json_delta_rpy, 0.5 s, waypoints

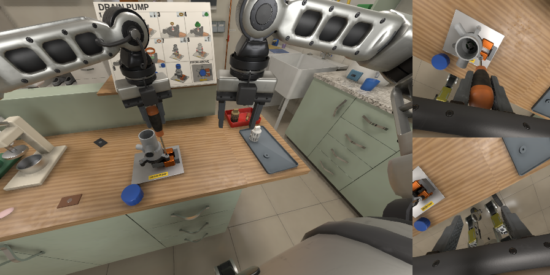R 352 -197 252, 0 0 -100, -40 -91 0, 68. L 467 0 228, 4 0 -100, 15 -99 0, 29. Base. Head -20 44. Camera 117 -28 469, 68 -25 -69, -34 -94 0

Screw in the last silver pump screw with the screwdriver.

{"right": {"position": {"x": 0.2, "y": -0.3, "z": 0.0}}, "left": {"position": {"x": 0.5, "y": -0.8, "z": 7.0}, "rotation": {"roll": 0.1, "pitch": 0.1, "yaw": -29.9}, "grip": 0.00}, "base": {"forward": -0.2, "left": 0.0, "turn_left": 0.0}, "head": {"pan": 0.1, "tilt": 0.0}}
